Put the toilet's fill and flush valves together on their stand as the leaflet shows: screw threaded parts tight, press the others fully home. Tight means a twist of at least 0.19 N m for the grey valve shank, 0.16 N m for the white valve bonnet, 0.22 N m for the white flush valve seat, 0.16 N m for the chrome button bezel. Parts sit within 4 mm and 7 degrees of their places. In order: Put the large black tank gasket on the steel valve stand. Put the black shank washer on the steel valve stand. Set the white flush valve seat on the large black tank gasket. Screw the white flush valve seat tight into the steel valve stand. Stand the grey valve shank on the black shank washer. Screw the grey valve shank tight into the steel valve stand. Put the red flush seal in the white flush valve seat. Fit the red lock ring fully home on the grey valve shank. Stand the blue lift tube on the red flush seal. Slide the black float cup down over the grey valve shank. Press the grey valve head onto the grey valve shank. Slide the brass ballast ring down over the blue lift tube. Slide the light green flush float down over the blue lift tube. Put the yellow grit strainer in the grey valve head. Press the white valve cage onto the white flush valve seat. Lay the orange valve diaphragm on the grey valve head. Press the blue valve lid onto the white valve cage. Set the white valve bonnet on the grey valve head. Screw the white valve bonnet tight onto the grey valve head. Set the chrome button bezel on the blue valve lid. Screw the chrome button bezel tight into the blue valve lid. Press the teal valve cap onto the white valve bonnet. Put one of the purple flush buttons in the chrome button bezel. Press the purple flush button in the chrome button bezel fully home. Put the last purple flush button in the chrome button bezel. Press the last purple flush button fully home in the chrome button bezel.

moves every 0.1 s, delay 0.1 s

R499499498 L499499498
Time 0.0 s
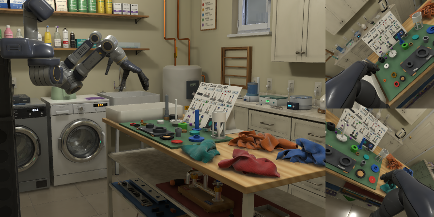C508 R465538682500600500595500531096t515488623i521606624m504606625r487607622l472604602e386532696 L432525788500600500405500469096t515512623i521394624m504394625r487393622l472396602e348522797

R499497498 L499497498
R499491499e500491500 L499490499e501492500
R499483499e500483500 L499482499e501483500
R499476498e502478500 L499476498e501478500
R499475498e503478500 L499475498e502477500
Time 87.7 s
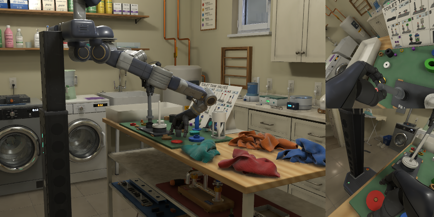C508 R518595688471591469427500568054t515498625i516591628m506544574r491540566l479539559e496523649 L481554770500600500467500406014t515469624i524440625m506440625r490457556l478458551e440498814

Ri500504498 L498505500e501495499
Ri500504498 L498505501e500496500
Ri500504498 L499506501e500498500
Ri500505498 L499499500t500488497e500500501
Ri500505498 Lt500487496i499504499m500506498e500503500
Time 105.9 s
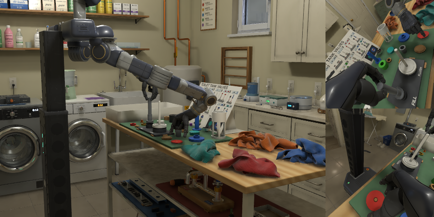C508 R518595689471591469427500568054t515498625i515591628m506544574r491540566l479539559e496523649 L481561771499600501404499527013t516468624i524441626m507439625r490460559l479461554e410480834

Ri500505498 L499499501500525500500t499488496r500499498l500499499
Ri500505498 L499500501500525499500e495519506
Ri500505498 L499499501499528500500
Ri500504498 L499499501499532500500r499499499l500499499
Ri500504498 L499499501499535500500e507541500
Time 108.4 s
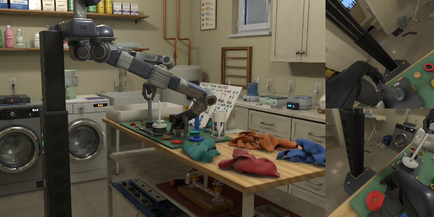C508 R518595689471591469427500568054t515498625i515591628m506544574r491540566l479539559e496523649 L481561771500600500590500544013t515469624i525442625m506440625r490457556l478458551e441499813

Ri500504498 Le501511498
Ri500504498 Lt497488497i498506499e499513499
Ri500504498 L499499499500499499500t499495498i499503499m500502499
Ri500504498 L499499499500498499500t500501500i500500499m500499500
Ri500504498 L499499499500483500500t500502500i500498500m500498500e493501508
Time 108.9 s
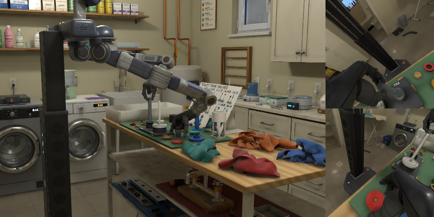C508 R518595689471591469427500568054t515498625i515591628m506544574r491540566l479539559e496523649 L481561771500600500589500545014t515469624i524441626m506439625r490457556l478458551e440503813

Ri500505498 L499499500500463500500t500503500i500497500m500497500
Ri500505498 L498499501500451500500t500503500i500496500m500496500e469508530
Ri500505498 L498500501500448500500t500504500i500493499m500496500r500501502l500501501
Ri500504498 L498500501500448500500t500501500m500497500r500502506l500500503
Ri500504498 L498499501500448499500i499496500m500498500r500501504l500501504
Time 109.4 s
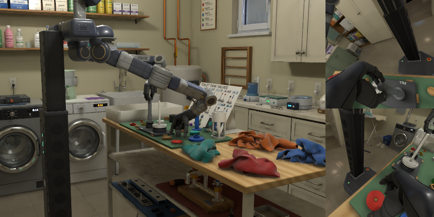C508 R518595689471591469427500568054t515498625i515591628m506544574r491540566l479539559e496523649 L482561771500600501535500594024t515474624i525435625m506435625r490458557l478459552e428506825

Ri500504498 L498499501500448499500r500503505l501503504
Ri500504498 L498499500500448499500r500502504l501502505e460496519
Ri500504498 L498500499499452499500
Ri500504498 L499500500499459499500r500500502e477482511
Ri500504498 L499500500500462500500r500500502l501500502
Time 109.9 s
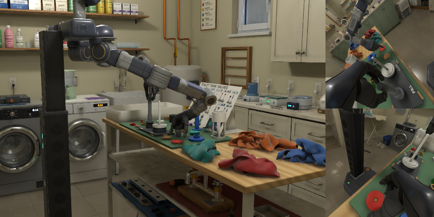C508 R518595689471591469427500568054t515498625i515591628m506544574r491540566l479539559e496523649 L481561771500600500445500584026t515473624i524432625m506433625r490461564l478461558e406506836

Ri500505498 L498499500500464500500r500499502e494484503
Ri500505498 L498499499500465500500
Ri500505498 L498500499500465500500
Ri500504498 L499500499500462500500
Ri500504498 L500499500500459499500
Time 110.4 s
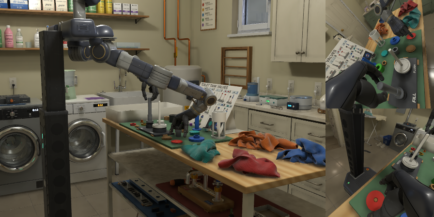C508 R518595689471591469427500568054t515498625i515591628m506544574r491540566l479539559e496523649 L481561771499600500405499532026t515473624i524432625m506433625r490460566l479461560e404499838

Ri500504498 L500499500500456499500
Ri500504498 L500499500500452500500e541518479
Ri500504498 L500500500500449500500
Ri500504498 L500500500501447500500e550515466
Ri500504498 L499500500501447501500e549504463
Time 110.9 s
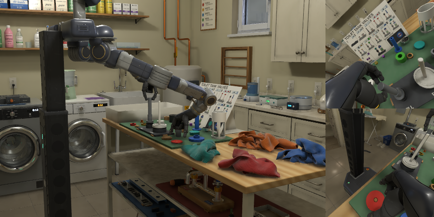C508 R518595689471591469427500568054t515498625i515591628m506544574r491540566l479539559e496523649 L482561771501600499415500448026t515473624i524432625m506433625r490460566l479461560e420508830

Ri500505498 L498500499501448501500e546483464
Ri500505498 L498499499501457501500e535476471
Ri500505498 L498498500501477501500
Ri500504498
Ri500504498
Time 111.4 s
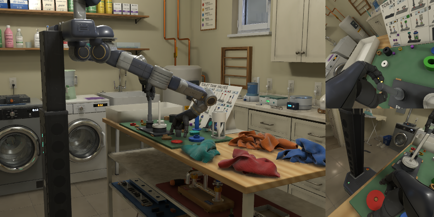C508 R518595688471591469427500568054t515498625i515591628m506544574r491540566l479539559e496523649 L482561770500600500468500405026t515473624i524432625m506433625r490460566l479461560e439504814

Ri500504498
Ri500504498
Ri500504498
Ri500504498
Ri500504498
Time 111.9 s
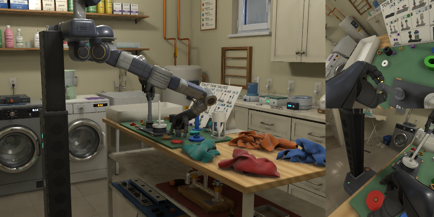C508 R518595688471591469427500568054t515498625i515591628m506544574r491540566l479539559e496523649 L482561771500600500467500405026t515473624i524432625m506433625r490460566l479461560e439504814

Ri500505498
Ri500505498
Ri500505498 Lt500496500i500504500m500504500e500496501
Ri500504498 Le501493500
Ri500504498 Lt500496500i500504500m500504500e501489501
Ri500504498 L499499500500501500500t500496500i500505500m500504500
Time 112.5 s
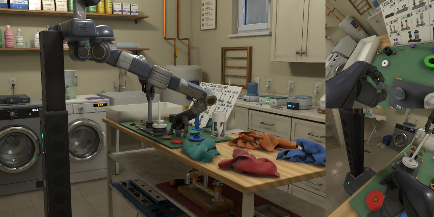C508 R518595688471591469427500568054t515498625i515591628m506544574r491540566l479539559e496523649 L482561771500600500467500405019t515470624i524436625m506436625r490460566l479461560e440502814

Ri500504498 Lt500501500m500504500e501491500
Ri500504498 L498500501500501500500i500505500m500505500e500490501
Ri500504498 L498500501500514499500t500496499i500501499m500501499e495481508
Ri500504498 L499500500500535500500t500490497i499503498m500503498r500500498l500500498e482477520
Ri500505498 L498500500500548500500t501485496i499505498m500504497r500500497l500500497
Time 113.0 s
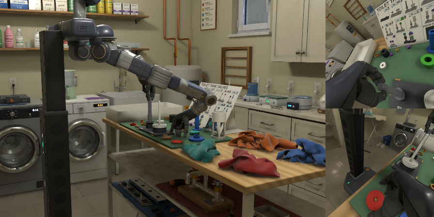C508 R518595688471591469427500568054t515498625i515591628m506544574r491540566l479539559e496523649 L482561771500600500452500412016t515470624i524439625m506440625r490460566l479461560e439495815

Ri500505498 L498499501499552500500t500488497m500504498l501500497
Ri500505498 L498499501499552500500t499491498i499505499r500500497l501500497e453488534
Ri500504498 L499499500500552500500t499490497i499506498r500500497
Ri500504498 L499499500500548499500t499489497m500505498l500500498e460484519
Ri500504498 L498500500499542499500t498488496i499507498r500500497l500500498
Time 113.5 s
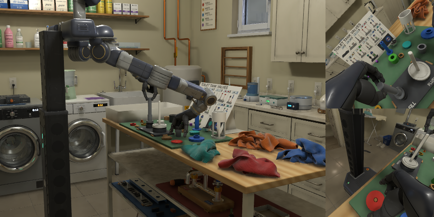C508 R518595689471591469427500568054t515498625i516591628m506544574r491540566l479539559e496523649 L481561771499600501401499489014t517468624i524439625m506440624r490460561l479461556e419487831

Ri500504498 L498500500499538500500l500500498
Ri500504498 L498499500499533500500r500499497l500499498
Ri500504498 L499499500499528500500m500506498l500499498
Ri500504498 L499499500499525500500
Ri500505498 L500499500500525500500e498513504
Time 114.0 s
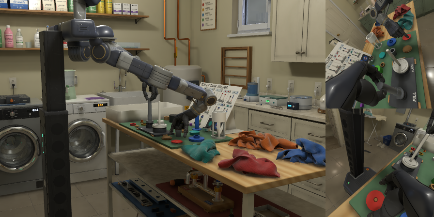C508 R518595689471591469427500568054t515498625i516591628m506544574r491540566l479539559e496523649 L481561771500600500413499550013t516467624i524439625m506439625r490459558l479460552e408477834

Ri500505498 L500499500500528500500r500499499l500499499
Ri500505498 L499499500500533500500
Ri500504498 L499499500499535500500e506541501
Ri500504498 L499499500500541500500r499499499l500499499
Ri500504498 L499499499501548500500e530525487
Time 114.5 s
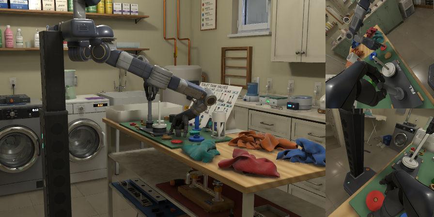C508 R518595689471591469427500568054t515498625i516591628m506544574r491540566l479539559e496523649 L482561771499600500455500589013t516467624i524439625m506440625r490459557l478459551e408493837

Ri500504498 L498499499500551500500
Ri500504498 L498499499500552500500e542508476
Ri500504498 L498499500500553500500
Ri500504498 L498499500501553500500e544497467
Ri500504498 L498499499501552500500e542493464
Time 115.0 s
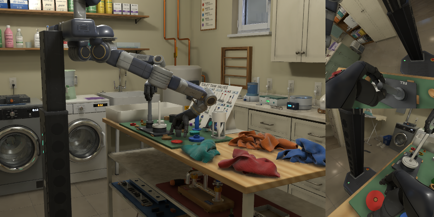C508 R518595689471591469427500568054t515498625i516591628m506544574r491540566l479539559e496523649 L482561771500600499547501588013t516468624i524439625m506440625r490458556l478458551e427501826

Ri500505498 L498499500501552500500
Ri500505498 L498499500501537500500e524493474
Ri500505498 L498499500501516500500
Ri500504498
Ri500504498 Lt497487496m500504498r500499500
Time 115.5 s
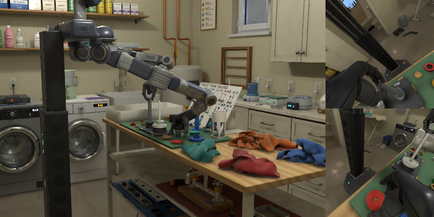C508 R518595688471591469427500568054t515498625i516591628m506544574r491540566l479539559e496523649 L482561771499600499590501544013t516468624i524440625m506440625r490458556l478458551e441499813

Ri500504498
Ri500504498
Ri500504498
Ri500504498
Ri500505498
Ri500505498
Ri500505498
Ri500504498 L498499500501500499500e500505499
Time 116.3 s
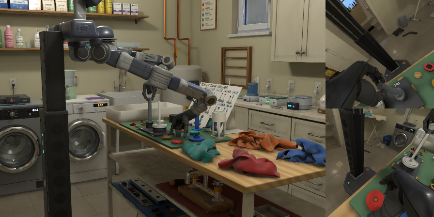C508 R518595689471591469427500568054t515498625i516591628m506544574r491540566l479539559e496523648 L482561771499600499590501544013t516468624i524440625m506440625r490457556l478458551e441498813

Ri500504498 Le500511499
Ri500504498 Lt498489497i499505498m500504499e499515499
Ri500504498 Lt499496499i499502500m500501500
Ri500504498 L498499500501497499500t500501500i500499500m500499500
Ri500504498 L498499500501481499500t500502500i500498500m500498500e491500511
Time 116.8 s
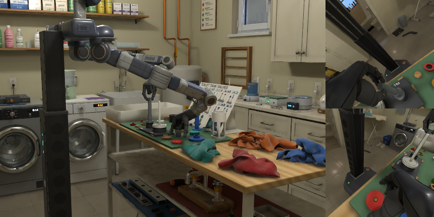C508 R518595689471591469427500568054t515498625i516591628m506544574r491540566l479539559e496523649 L482561771500600499590501544015t516469624i524439625m506440625r490457556l478458551e441503813

Ri500504498 L498499500500461500500t500503500i500497500m500497500
Ri500505498 L498500501500450500500t500503500i500496500m500496500e468509530
Ri500505498 L498500502500448500500
Ri500505498 L498500502500447499500
Ri500504498 L499499501500447499500i500498500m500498500r500500503l500501501
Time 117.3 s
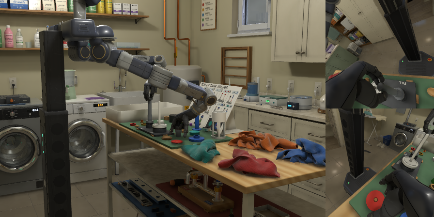C508 R518595689471591469427500568054t515498625i516591628m506544574r491540566l479539559e496523649 L481561771499600500533500594023t516473624i524435625m506435625r490457556l478458551e428506825

Ri500504498 L499499500500448499500r500501504l501502505e458502522
Ri500504498 L499500500500448499500t499500500m501498500r500502507l500502504
Ri500504498 L499499500500453499500i500499500l501501506e470487514
Ri500504498 L498499500499459499500r500500503
Ri500504498 L498499500499462499500r500500502l501501504
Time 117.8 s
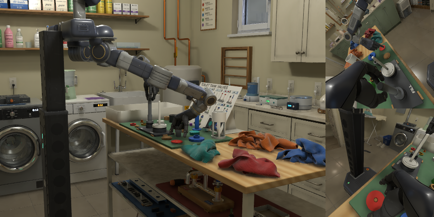C508 R518595689471591469427500568054t515498625i516591628m506544574r491540566l479539559e496523649 L482561771499600501445499583026t515473624i524433625m506433625r490459563l478460556e407506836

Ri500504498 L499500499500464500500r500500502l500500502e494484504
Ri500505498 L499500499500465500500
Ri500505498 L498500499500465500500r500501501l500500501
Ri500505498 L499499499500462500500r500501501
Ri500504498 L500499500500459499500
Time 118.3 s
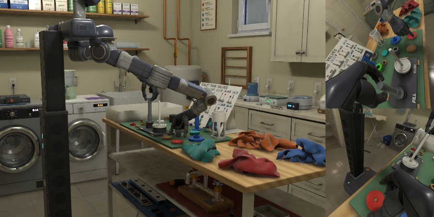C508 R518595689471591469427500568054t515498625i516591628m506544574r491540566l479539559e496523649 L481561771499600500405499531026t515473624i524433625m507433625r490459565l478461560e404499838

Ri499504498 L500499500500455499500
Ri499504498 L500499500500451500500e542519478
Ri500504498 L500499500501449500500e549514472
Ri500505498 L499500500501448500500
Ri500505498 L498501499501447501500e548505463
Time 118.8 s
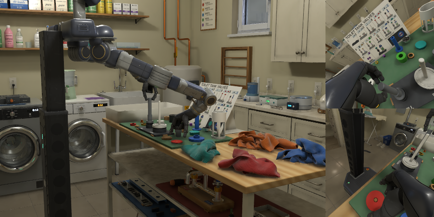C508 R518595689471591469427500568054t515498625i515591628m506544574r491540566l479539559e496523649 L482561771501600499416500446026t515473624i524433625m507433625r490460566l478461560e421508829

Ri500505498 L498501499500447501500e546483463
Ri500504498 L498499500501459501500e533476473
Ri500504498 L498498500501480501500
Ri500504498
Ri500505498
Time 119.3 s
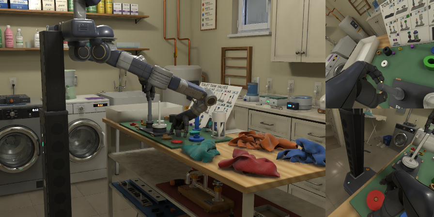C508 R518595688471591469427500568054t515498625i515591628m506544574r491540566l479539559e496523649 L482561770500600500467500406026t515473624i524433625m507433625r490460566l478461560e439504814

Ri500505498
Ri500504498
Ri500504498
Ri500504498
Ri500504498
